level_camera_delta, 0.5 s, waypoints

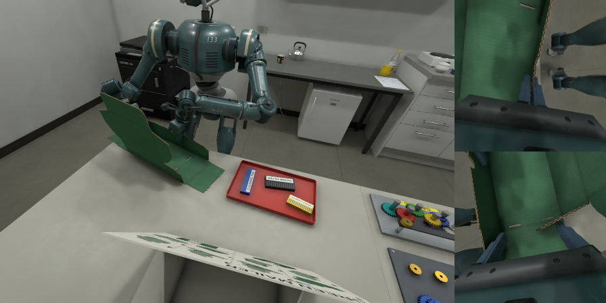R -365 542 765, 42 86 -28, -55 -1 -84, 100. L -173 538 731, -23 96 18, 54 -2 84, 3. Base. Camera 1387, 4 63 77, 100 -6 0

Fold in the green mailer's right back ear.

R502498500500499500499 L500504500500500499497 B500500500
